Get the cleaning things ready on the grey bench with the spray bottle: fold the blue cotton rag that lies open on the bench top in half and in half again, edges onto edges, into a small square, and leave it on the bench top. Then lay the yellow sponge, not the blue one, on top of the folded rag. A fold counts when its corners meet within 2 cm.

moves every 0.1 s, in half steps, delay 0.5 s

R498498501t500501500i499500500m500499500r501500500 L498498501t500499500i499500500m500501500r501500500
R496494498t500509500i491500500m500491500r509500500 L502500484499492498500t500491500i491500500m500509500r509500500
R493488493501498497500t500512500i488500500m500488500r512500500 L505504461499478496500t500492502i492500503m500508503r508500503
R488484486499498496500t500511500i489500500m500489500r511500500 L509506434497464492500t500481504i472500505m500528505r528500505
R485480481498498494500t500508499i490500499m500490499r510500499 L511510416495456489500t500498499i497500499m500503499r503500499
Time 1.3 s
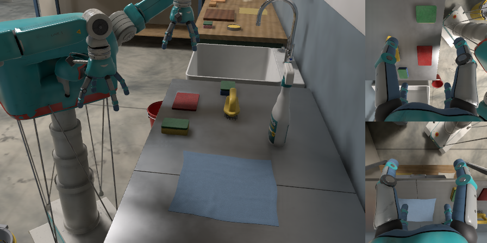C530 R447610473501600500580499560126t500427623i572500623m500572623r428500623e380568446 L502591545501600500420501440126t500573623i573500623m500427623r427500623e506551615

R485476481500498493500t500506500i490500500m500490500r510500500 L514512405493450490500i502500497m500498497r498500497
R484476479500498493500t500505500i489500500m500489500r511500500 L516512401492446488500t500506497i509500496m500491496r491500496e487464408
R484478479498498494500t500506500i488500500m500488500r512500500 L515512399491446489500t500499500i498500500m500502500r502500500e482468407
R482476481498498494500t500507500i489500500m500489500r511500500 L513512400491446489500t500479501i469500499m500531499r531500499e479478406
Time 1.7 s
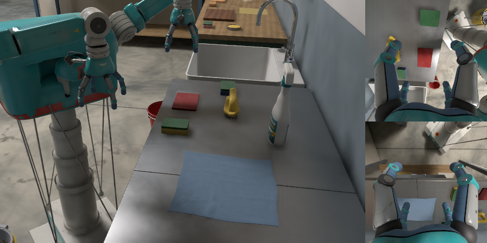C530 R446609472502600500579498561113t500437624i563500624m500563624r437500624e379568445 L503592539503600500427502432118t500565624i566500625m500434625r434500625e506549611

R482474481500496493500t500508500i489500500m500489500r511500500 L514512402488446489500t500499500i500500499m500500499r500500499e478488405
R484474479500496493500t500508500i488500500m500488500r512500500 L515512399486448490500e476496406
R484476479498498494500t500508500i488500500m500488500r512500500 L515512399486448490500e472502403
R482476481498498494500t500508500i493500500m500493500r507500500 L513512400485448491500i509500499m500491499r491500499e468508404
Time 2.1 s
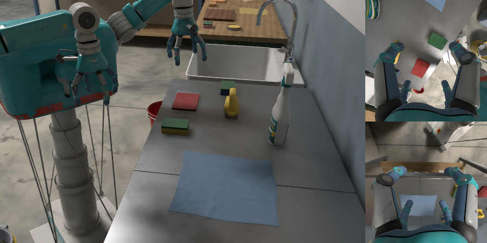C530 R443605467507600500578495562094t500444623i552500623m500552623r448500623e373566442 L507594518512599499458504409112t500563623i562500624m500438624r438500624e505541593

R483476482498498494500t500511500i494500500m500494500r506500500 L514512405483450489500
R485478481499498496500t500512500i496500500m500496500r504500500 L513512410485452491500
R487480484499498496500t500504499i492500498m500492498r508500498 L510508421486458493500
R490482488499498496500t500515495i475500490m500475490r525500490 L510508431486464493500
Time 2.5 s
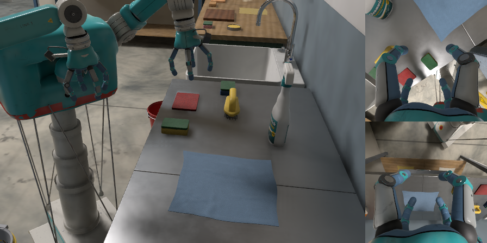C530 R440600462512599499577491563072t500454623i539500624m500539624r461500624e367565439 L511598496520598497497497400103t500559624i557500624m500443624r443500624e500538572

R489484491499498496500t500505499i494500498m500494498r506500498 L508506447487472494500
R491488494t500516495i483500493m500483493r517500493 L506502458491478497500
R495492496499498498500t500496503i513500505m500513505r487500505 L504500473493486497500
Ri512500504m500512504r488500504 L501500490
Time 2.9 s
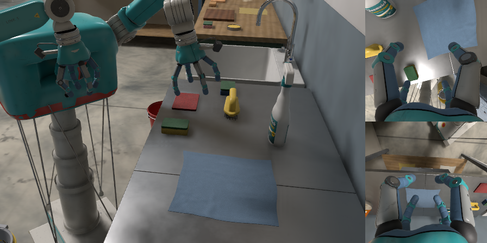C530 R437595458516599499575488565052t500466623i532500623m500532623r468500623e362564437 L515601475528596495533485407111t500562623i562500623m500438623r438500623e493542551

Rt500492503
L498496504500500500500
hold
hold
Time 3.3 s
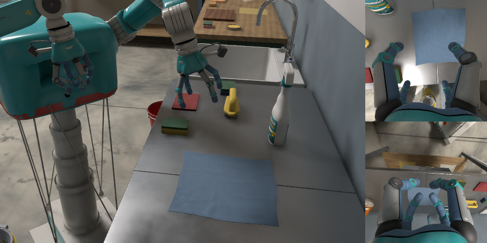C530 R435593456519598499574487566026t500477620i516500618m500516618r484500618e359564436 L517602464533594494550477417111t500562623i562500623m500438623r438500623e488548539

hold
R498496504
R498494504 L499494503
R498494504
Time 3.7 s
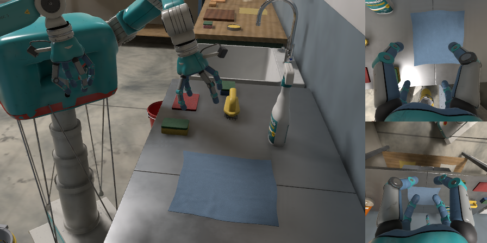C530 R435593455519598498574487566046t500470623i529500623m500529623r471500623e359564436 L517602463533594493551476418111t500562623i562500623m500438623r438500623e487549538

L499494503
hold
hold
R498498501 L497498502
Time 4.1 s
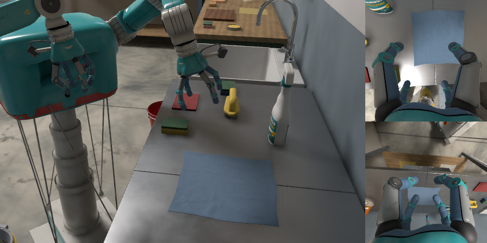C530 R435593456519598498574487566047t500470623i530500623m500530623r470500623e359564436 L517602463533594493551476417111t500562623i562500623m500438623r438500623e487549538

R498506501e505520497 L498506501e504512499
R498520501e510546493 L498520501e512530499
R500536500e513564491 L501536502e516546502
R501546502e513570491 L501546502e518554502
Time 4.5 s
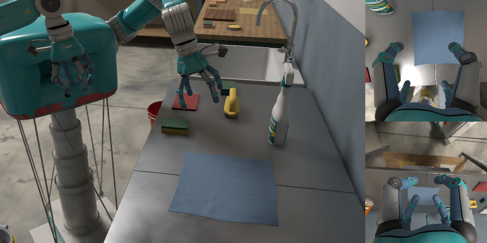C530 R435592456519598498574487566047t500470623i530500623m500530623r470500623e359563436 L517602463533594493551476417111t500562623i562500623m500438623r438500623e487549538

R499554503e512576490 L499554503e520558501
R498546501e509566492 L498548501e516554499
R498540501e508556494 L498538501500500500500e512548499
R499538503e508556494 L499538503e512548499
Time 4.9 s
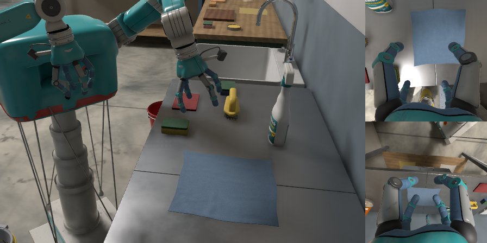C530 R435596456519598499574487566047t500470623i530500623m500530623r470500623e360568436 L517605463534594493551476417111t500562623i562500623m500438623r438500623e488552538

R499542503e510560493 L499542503e512550499
R500542500e510558493 L498542501e513552498
R498538501e508554494 L498538501e513550498
R497540502e510556493 L499540503e514552500
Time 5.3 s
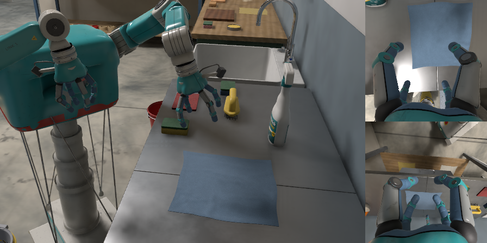C530 R435607455519598499574486566047t500470623i530500623m500530623r470500623e362583434 L517617463534594493551476417111t500562623i562500623m500438623r438500623e492564538

R499536503e511556495 L498536504e514552500
R499526503e514550496 L498526504e514548500
R498510504e512532499 L499510503e512534499
Re504514499 Le506516498
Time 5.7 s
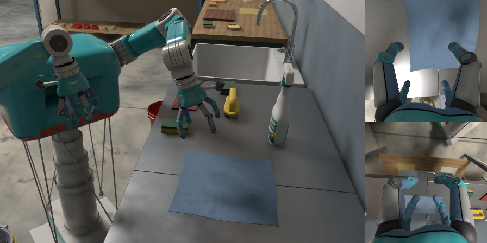C530 R435617455519598499574487566047t500470623i530500623m500530623r470500623e364596433 L517626463533594493551476417111t500562623i562500623m500438623r438500623e494574538

L497494502
hold
hold
hold
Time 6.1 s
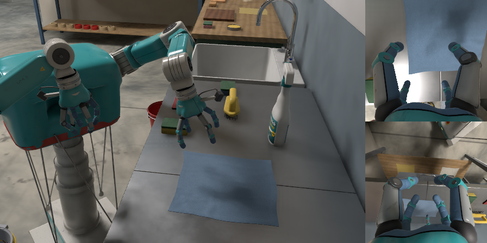C530 R435624456519598499574487566047t500470623i530500623m500530623r470500623e367607432 L517634463534594493551476417111t500562623i562500623m500438623r438500623e498585539

L509524499
L517550496
L518568495
L514570496
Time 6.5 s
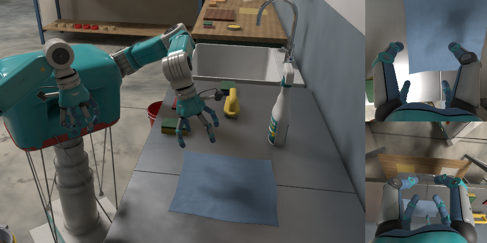C530 R435624456519598499574487566047t500470623i530500623m500530623r470500623e367609432 L517633463534594493551476417111t500562623i562500623m500438623r438500623e498587539

L511562498
L507552500
L503538501
L500526500
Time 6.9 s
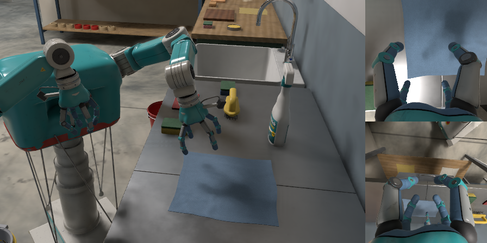C530 R435624456519598499574487566047t500470623i530500623m500530623r470500623e367609432 L520641462534594493551476417111t500562623i562500623m500438623r438500623e500589538

L498512501
hold
hold
L484508513500496500500
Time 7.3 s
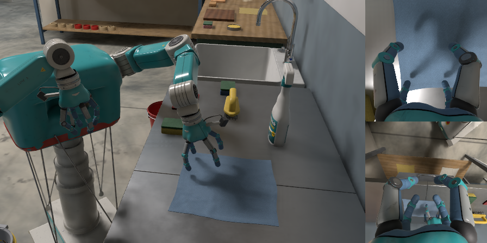C530 R435624456519598499574487566047t500470623i530500623m500530623r470500623e367609432 L522654462534594493551476417111t500562623i562500623m500438623r438500623e502596537

L467508526
L450508540500494500500
L440508547499492498500m500495500
L435508550499492498500m500493499
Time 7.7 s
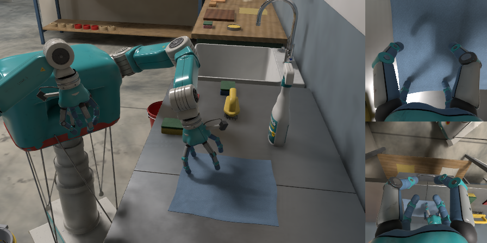C530 R434624456519598499574487566047t500470623i530500623m500530623r470500623e367609432 L522656462533594493551476417110t500562623i562500623m500438623r438500623e503597537

L436508552502492499500m500491499
L439508550502492499500m500489498
L444508546500492500500m500488498e497478514
L452508539500494500500m500489498
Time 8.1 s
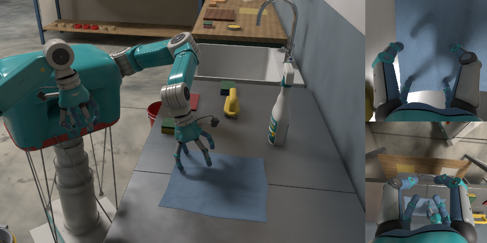C530 R435624456519598499574487566047t500470623i530500623m500530623r470500623e367609432 L514656467533594494554476419106t500562623i562500623m500443624r438500623e504595540

L463506531502496499500m500488498r499500500
L479496519
L491482508m500491498
L499458503m500496499
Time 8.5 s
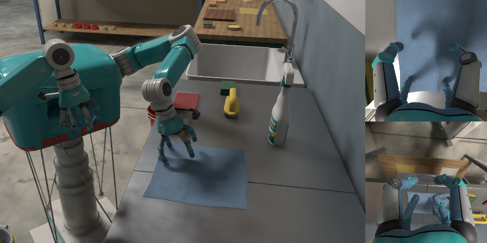C530 R435624456519598499574487566047t500470623i530500623m500530623r470500623e367609432 L501656477534594496558476422107t500562623i562500623m500442624r438500623e505590545

L499442503m500504501
L498458501m500507502
hold
hold
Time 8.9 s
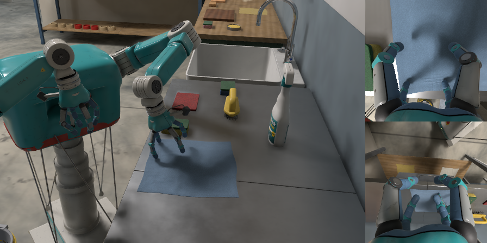C530 R435624456519598499574487566047t500470623i530500623m500530623r470500623e367609432 L495656482533594498560477424116t500562623i562500623m500432622r438500623e504586547

Lm500502500
R501496502 L501496502t500497500i496500500m500504500r504500500
R511498505499500498500e502490503 L509488496499500498500t500489500i488500500m500511500r512500500
R523498506501500497500e504480507 L519478490m500511500
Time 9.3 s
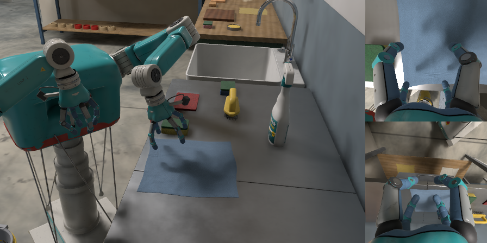C530 R435624456519598499574487566047t500470623i530500623m500530623r470500623e367609432 L495647482534594497560476424114t500562623i562500623m500435623r437500623e503583549

R533496510499500496500e507474510 L528472484499498498500t500491500i488500500m500511500r512500500
R538498511499500496500e512470514 L533470481501500497500t500495500i488500500m500511500r512500500
R548498511501500494500e517468518 L542468477499500496500t500496500i488500500m500512500r512500500
R555496514500500493500e526474521 L547466474t500495500i488500500m500512500r512500500
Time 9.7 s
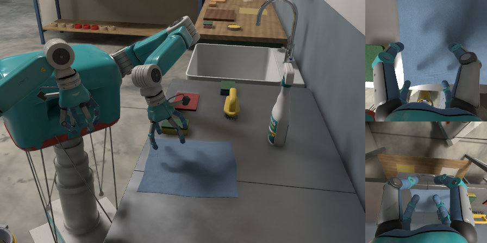C530 R435624456519598499574486566047t500470623i530500623m500530623r470500623e367609432 L495647482534594497560476424109t500561623i561500623m500439623r439500623e503583549

R558498515499500491500e537486523 L551472471499498496500t500493500i488500500m500512500r512500500
R562500514500500493500 L554480469498500494500t500492500i489500500m500512500r511500500
R562506514500500493500 L554486469498500494500t500490500i495500500m500505500r505500500
R560510515497500492500 L551490471498498494500t500488500i495500500m500506500r505500500
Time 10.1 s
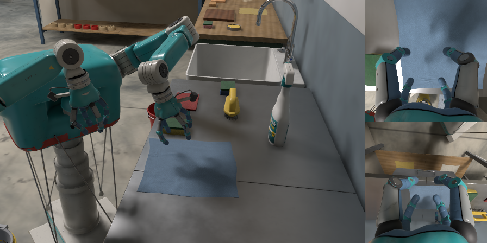C530 R443624458522598499574485566047t500470623i530500623m500530623r470500623e369603434 L502642478536593497560475424085t500550623i546500623m500452623r453500623e502583548

R552516514498500494500 L546494475t500497500i494500499m500506499r506500499
R547520512500500493500 L542496477499500496500t500486496i477500492m500524492r523500492
R540522510 L537496480499500496500t500497499i498500499m500502499r502500499
R534520508499500496500 L529496483t500484496i484500494m500516494r516500494
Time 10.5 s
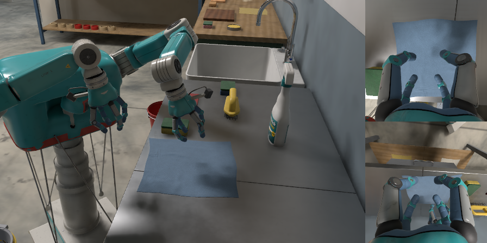C530 R454624460526597499573481566047t500470623i530500623m500530623r470500623e377600439 L512637472538592497560473424067t500544623i535500623m500464623r465500623e501584545

R530518509499500496500 L524496486498500497500t500501501i511500503m500489503r489500503
R527516508499500496500 L523498487t500502502i509500503r491500503
R521514506 L519496490
R515510504 L513496491501500497500t500503501
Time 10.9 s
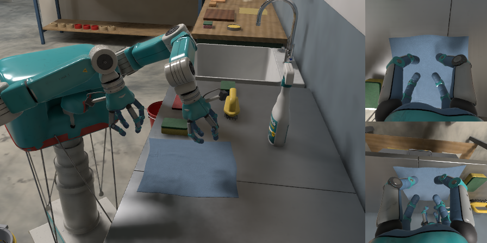C530 R468629463531595498572478566047t500470623i530500623m500530623r470500623e385602444 L524636466542591498559471425040t500531622i521500621m500478621r478500621e500588540

R509504503 Lm500498501
R502500503499500498500
hold
hold
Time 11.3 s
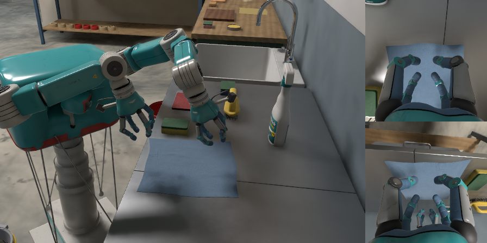C530 R474633465534594498571476566047t500470623i530500623m500530623r470500623e389604447 L530636462543590497559470425042t500528623i526500622m500473622r473500622e498590536

hold
hold
R507508500 L523508502499498503500
R519522500500498500500 L546522501499498506500
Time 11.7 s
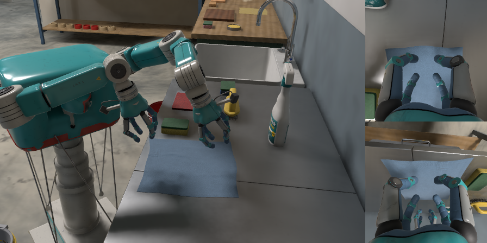C530 R476635465534594498571476566047t500470623i530500623m500530623r470500623e391605448 L531635462544590497559469425047t500530623i530500623m500470623r470500623e497591534

R528540498 L560540501500498507500
R528552498500496500500 L563548501500496507500
R522558500 L553554504500498507500
R516560499 L538558503
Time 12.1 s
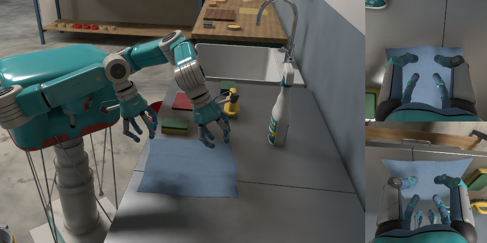C530 R476635465534594498571476566047t500470623i530500623m500530623r470500623e391605448 L531635462544590497559469425047t500530623i530500623m500470623r470500623e497591534

R510554501 L521554503
R506546501 L510546501500498500500
R501536502 L503534501
R501524502 L500524500
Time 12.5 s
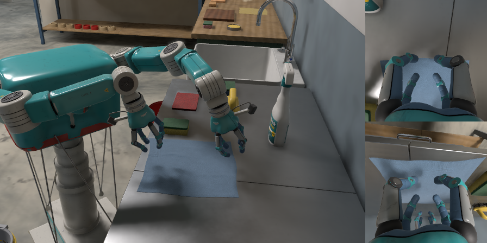C530 R482645465534594499569476568047t500470623i530500623m500530623r470500623e394610450 L544645462539592498562473427047t500530623i530500623m500470623r470500623e498600531

R498512501 L498514501
hold
Rt500498501i502500501 Lm500496501
Ri503500501 L501510502m500495502r496500502
